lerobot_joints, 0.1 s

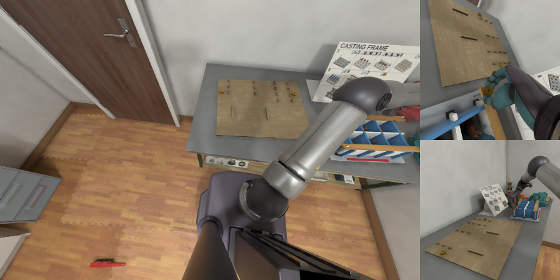R joints 35 59 -39 53 66 95 -118, 503 -391 117, -1 0 -100, 64 77 0, 21, tips 14 29 124, 24 64 125, 7 65 125, -10 40 60, -21 40 54. Torso joints 606. Base. Camera 4 160 671, 44 6 -90, 14 -99 0
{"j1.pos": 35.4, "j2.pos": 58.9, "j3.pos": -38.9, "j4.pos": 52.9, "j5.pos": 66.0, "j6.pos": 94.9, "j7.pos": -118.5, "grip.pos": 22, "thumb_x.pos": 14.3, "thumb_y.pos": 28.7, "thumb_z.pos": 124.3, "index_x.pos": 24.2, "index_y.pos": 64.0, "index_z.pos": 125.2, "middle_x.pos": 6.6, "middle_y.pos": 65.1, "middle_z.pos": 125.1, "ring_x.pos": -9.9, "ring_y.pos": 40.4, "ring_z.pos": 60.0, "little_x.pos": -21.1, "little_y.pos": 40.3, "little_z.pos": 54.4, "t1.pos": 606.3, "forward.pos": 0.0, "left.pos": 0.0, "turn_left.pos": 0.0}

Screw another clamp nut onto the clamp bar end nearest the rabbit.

{"j1.pos": 25.2, "j2.pos": 49.1, "j3.pos": -45.9, "j4.pos": 76.2, "j5.pos": 74.7, "j6.pos": 70.2, "j7.pos": -98.3, "grip.pos": 6, "thumb_x.pos": 16.4, "thumb_y.pos": 40.2, "thumb_z.pos": 121.8, "index_x.pos": 23.3, "index_y.pos": 59.7, "index_z.pos": 124.2, "middle_x.pos": 5.6, "middle_y.pos": 59.8, "middle_z.pos": 123.0, "ring_x.pos": -9.9, "ring_y.pos": 40.8, "ring_z.pos": 58.2, "little_x.pos": -21.0, "little_y.pos": 40.7, "little_z.pos": 52.4, "t1.pos": 606.5, "forward.pos": 0.0, "left.pos": 0.0, "turn_left.pos": 0.0}
